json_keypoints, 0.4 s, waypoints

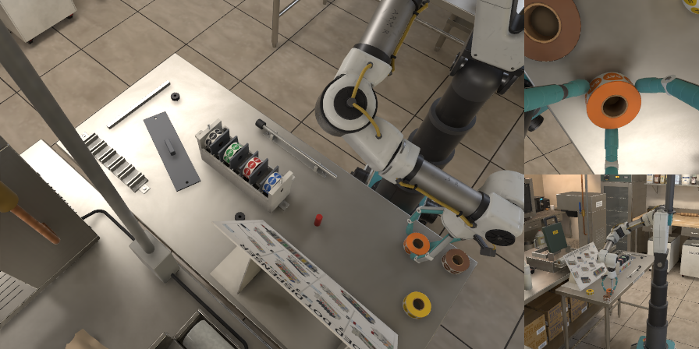R 362 53 20, 12 -21 -97, 46 -85 24, 56, tips 0 -33 199, 30 17 200, -31 18 199. Base. Camera 855 -137 998, -43 -22 -88, -48 87 1
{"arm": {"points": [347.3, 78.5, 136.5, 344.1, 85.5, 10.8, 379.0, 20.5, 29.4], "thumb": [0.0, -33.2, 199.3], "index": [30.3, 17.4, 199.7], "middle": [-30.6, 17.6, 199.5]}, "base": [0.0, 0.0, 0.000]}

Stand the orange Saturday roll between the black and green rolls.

{"arm": {"points": [346.8, 78.5, 136.8, 347.8, 77.7, 13.3, 374.6, 27.8, 27.7], "thumb": [0.0, -23.1, 197.4], "index": [16.2, 9.4, 196.9], "middle": [-16.6, 9.5, 196.6]}, "base": [0.0, -0.1, 0.000]}
